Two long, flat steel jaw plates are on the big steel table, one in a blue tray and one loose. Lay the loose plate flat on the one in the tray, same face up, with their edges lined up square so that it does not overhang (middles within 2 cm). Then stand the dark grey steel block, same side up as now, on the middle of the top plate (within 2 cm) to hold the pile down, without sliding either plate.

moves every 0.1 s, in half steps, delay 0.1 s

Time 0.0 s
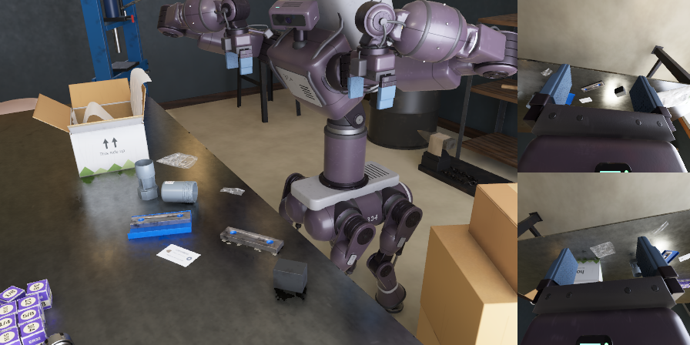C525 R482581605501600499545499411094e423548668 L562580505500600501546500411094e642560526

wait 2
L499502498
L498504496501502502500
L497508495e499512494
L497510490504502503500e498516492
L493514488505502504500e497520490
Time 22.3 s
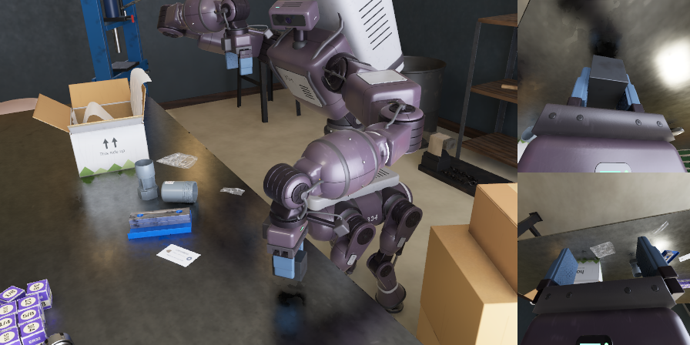C525 R482581605501600500545499411094e423548668 L512639432500600500464500407040e577591490

L432462551500492500500e474502498
L411482566500486500500
L406488566500480500500
L410488568500478500500
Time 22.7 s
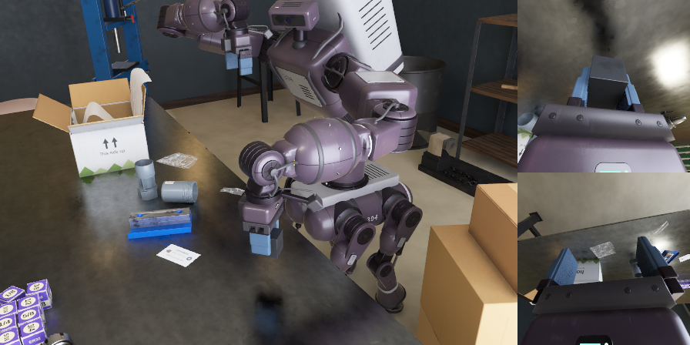C525 R482581605501600500545499411094e423548668 L498634442500600500471500404040e572590489

L410488568500478500500
L408494569500480500500
L407496567500480500500
L409494566501478502500
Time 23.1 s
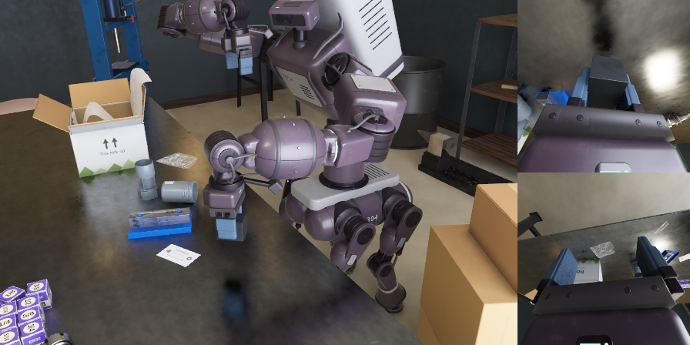C525 R482581605501600499545499411094e423548668 L480633456500600500486500401040e560596489

L409492566501478502500
L410496568500478500500
L410498568500480500500
L409498566498480501500
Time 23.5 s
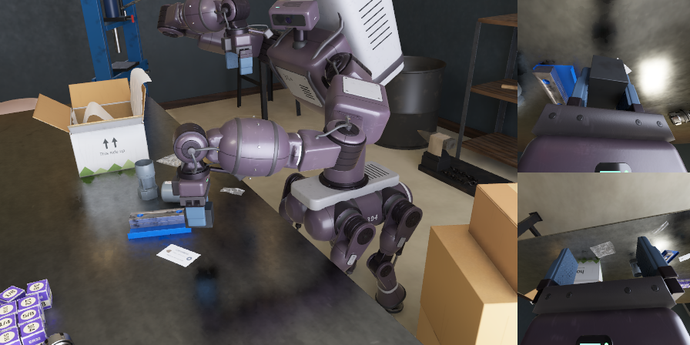C525 R482581605501600499545499411094e423548668 L461633469500600500502500400040e544601492

L412498565498480501500e420508528
L423500559500486500500e429504528
L438502548501492502500e441504526
L463500528e466502517
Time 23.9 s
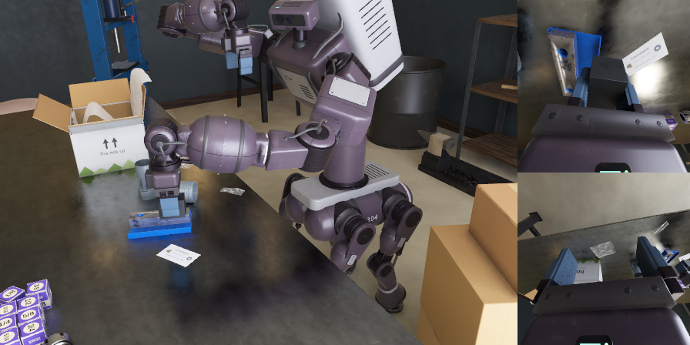C525 R482581605501600499545499411094e423548668 L444634481500600500513500401040e528604498

Le488498507
L503492501500500500500
L503494501
hold
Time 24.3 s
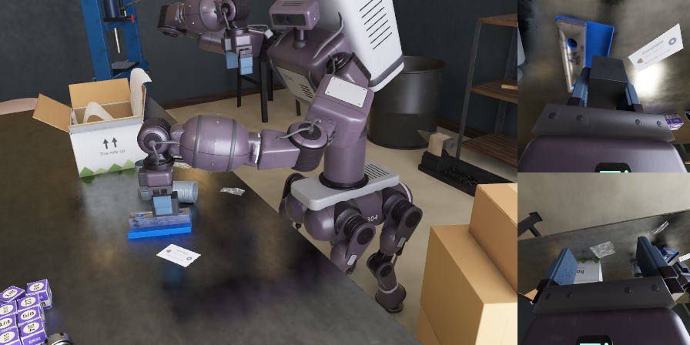C525 R482581605501600499545499411094e423548668 L441635483500600500514500401040e524604500

L492496514
L481500536500498500500
L469506556
L463518562499498498500
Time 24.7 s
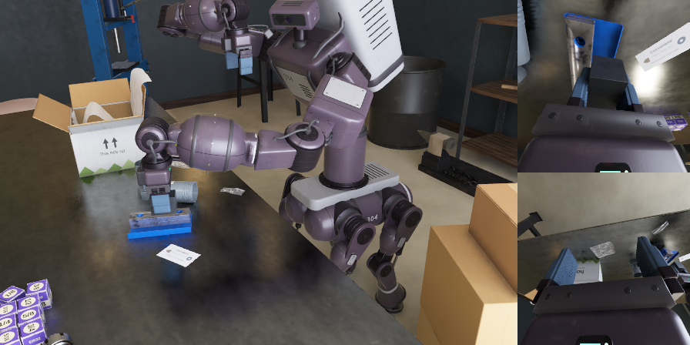C525 R482581605501600499545499411094e423548668 L438636488500600500515500401040e522605501

L470522549
L482522530
L496518509
L501514502
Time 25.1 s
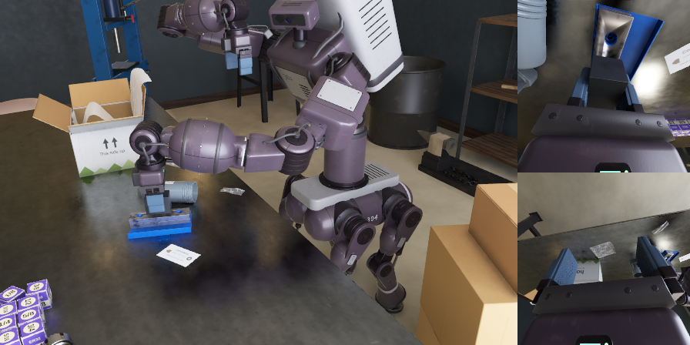C525 R482581605501600499545499411094e423548668 L433641496500600500515500401040e517608505

L500510500
hold
hold
L501498502
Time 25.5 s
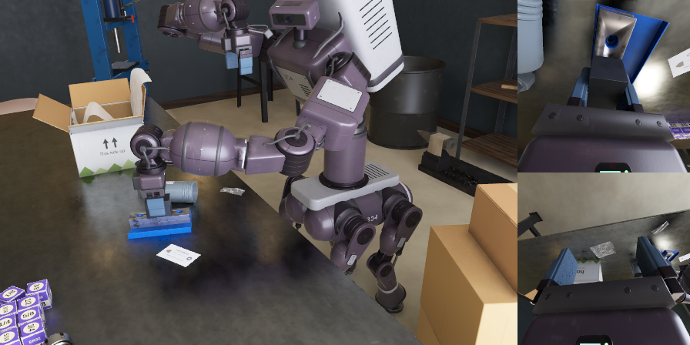C525 R482581605501600499545499411094e423548668 L433643496500600500515500401040e517609505

hold
L501502502500500500527
hold
hold
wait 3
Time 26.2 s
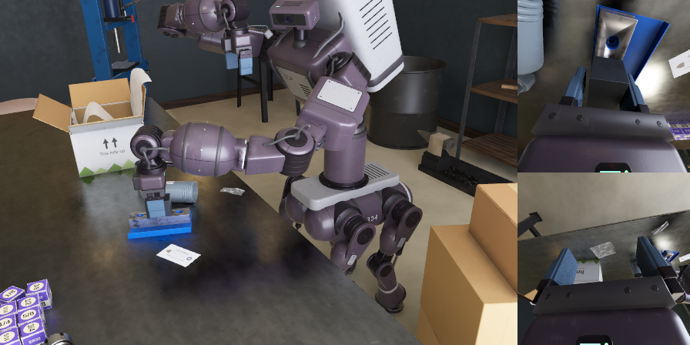C525 R482581605501600499545499411094e423548668 L433644496501600500515500401059e517610506

hold
hold
L500494500
L500468500
L502436499500500500513
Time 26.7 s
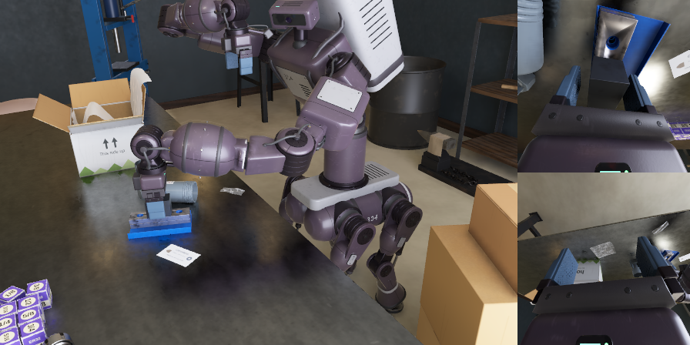C525 R482581605501600499545499411094e423548668 L433644496501600500515500401067e517610505

L508408502e500454484
L518402508e512436475
L538412523e537426464
L559430536e557428459
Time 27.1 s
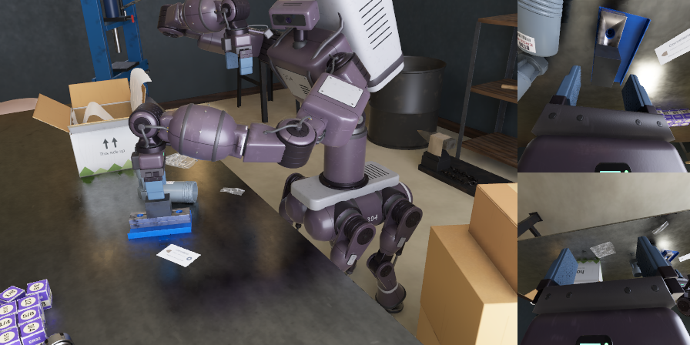C525 R482581605501600499545499411094e423548668 L434628497500600500515500401068e518601502

L568452540e564446462
L561472535e557456471
L536490524e534474483
hold
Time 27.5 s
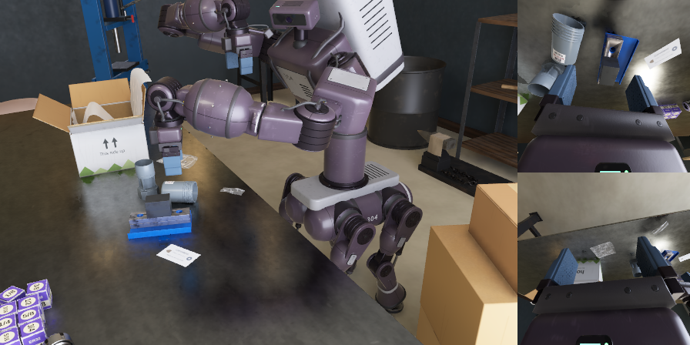C525 R482581605501600499545499411094e423548668 L446617504500600500516500401080e529589495

L501498502
hold
hold
L500500500
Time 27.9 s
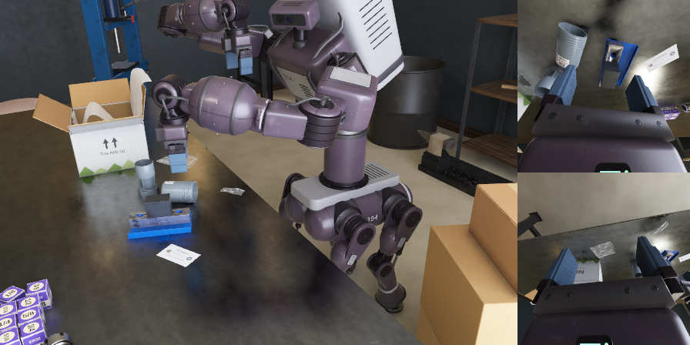C525 R482581605501600499545499411094e423548668 L448616505500600500516500401080e531588494

hold
hold
hold
hold
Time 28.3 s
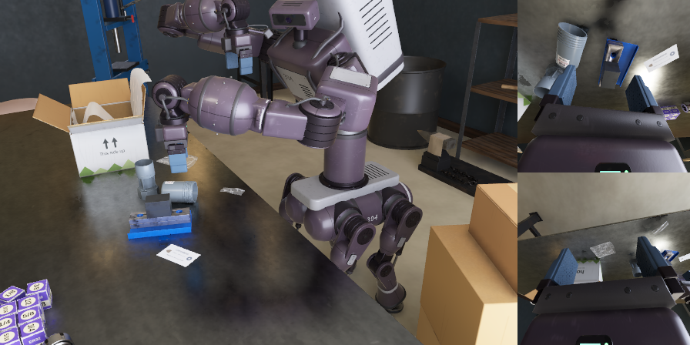C525 R482581605501600499545499411094e423548668 L448616505500600500516500401080e531588494

hold
hold
hold
hold
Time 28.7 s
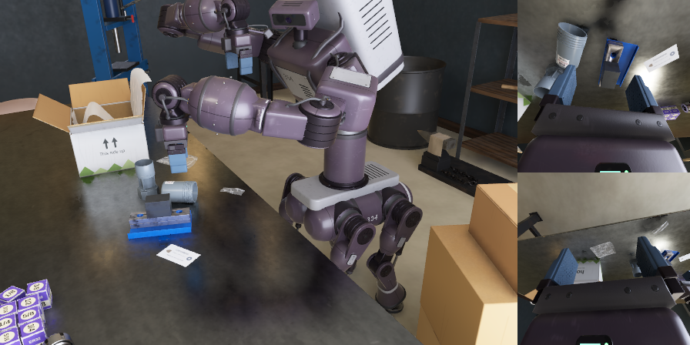C525 R482581605501600499545499411094e423548668 L448616505500600500516500401080e531588494

done
